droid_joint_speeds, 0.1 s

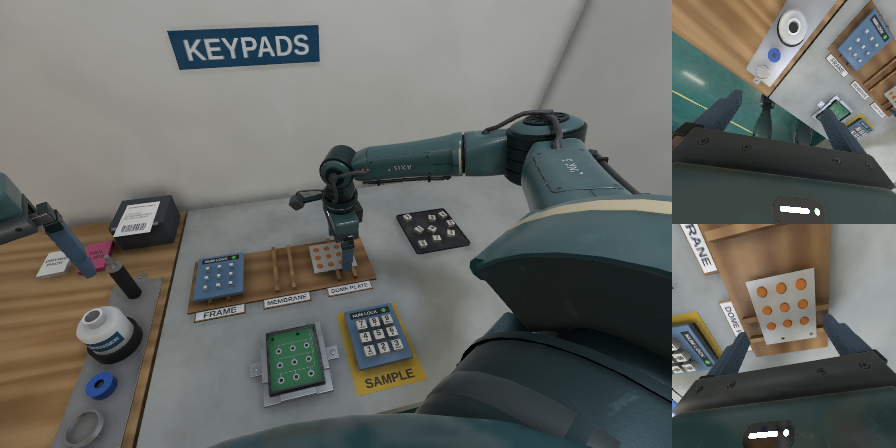R joints 78 63 -96 96 -98 74 -32, 454 -350 50, 0 0 -100, 92 -40 0, 102. L joints 100 29 -85 97 -80 99 -111, 452 94 273, 0 0 -100, 0 -100 0, 110. Torso joints 387. Base. Head -39 42. Camera 95 -52 541, 58 -46 -67, -62 -78 0

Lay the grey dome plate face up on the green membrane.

[-0.01, 0.00, 0.01, -0.04, 0.02, -0.01, 0.01, 0.07, 0.00, 0.00, 0.00, 0.00, 0.00, 0.00, 0.00, 0.00, 0.000, 0.000, 0.000, 0.00, 0.00, 0.00]
